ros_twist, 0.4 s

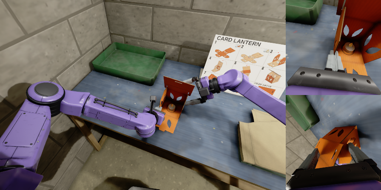R 575 -142 111, 9 80 -59, -44 -50 -74, 94. L 535 -29 20, 78 -28 -56, -34 -94 0, 2. Base. Camera 126 9 593, 65 8 -75, 12 -99 0

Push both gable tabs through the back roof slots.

right_twist: {linear: {x: -0.012, y: 0.007, z: -0.011}, angular: {x: 0.00, y: 0.00, z: 0.00}}
right_gripper: {position: 0.094}
left_twist: {linear: {x: 0.000, y: 0.000, z: 0.000}, angular: {x: 0.00, y: 0.00, z: 0.00}}
left_gripper: {position: 0.000}
cmd_vel: {linear: {x: 0.000, y: 0.000}, angular: {z: 0.000}}
